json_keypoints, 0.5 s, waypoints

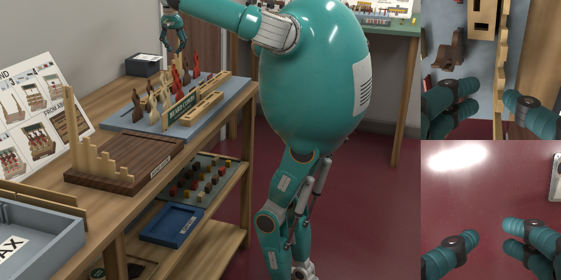R 12 -390 490, 0 -2 -100, 0 100 -2, 21, tips 0 -20 146, 12 18 146, -12 18 146. L 551 28 1023, 3 -13 -99, 98 21 0, 21, tips 0 19 146, 12 -18 147, -12 -19 147. Base. Camera -686 1664 1586, 49 -76 -43, -84 -54 -1
{"right": {"points": [11.6, -388.2, 609.7, 12.0, -410.7, 490.0, 12.0, -369.7, 489.3], "thumb": [0.0, -19.6, 145.7], "index": [11.5, 18.4, 146.5], "middle": [-11.5, 18.4, 146.5]}, "left": {"points": [547.8, 44.3, 1141.8, 571.0, 32.5, 1023.0, 531.3, 24.2, 1023.0], "thumb": [0.0, 19.3, 145.5], "index": [11.5, -18.1, 146.8], "middle": [-11.5, -18.6, 146.8]}, "base": [0.0, 0.0, 0.000]}

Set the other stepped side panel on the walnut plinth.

{"right": {"points": [11.4, -388.1, 609.7, 12.0, -410.7, 490.0, 12.0, -369.5, 489.3], "index": [11.5, 18.3, 146.4], "middle": [-11.5, 18.3, 146.4]}, "left": {"points": [562.5, 25.7, 1138.4, 586.5, 13.4, 1019.7, 546.2, 6.3, 1019.3], "thumb": [0.0, 19.4, 145.5], "index": [11.5, -19.1, 146.7], "middle": [-11.5, -19.0, 146.7]}, "base": [0.0, -0.1, 0.000]}
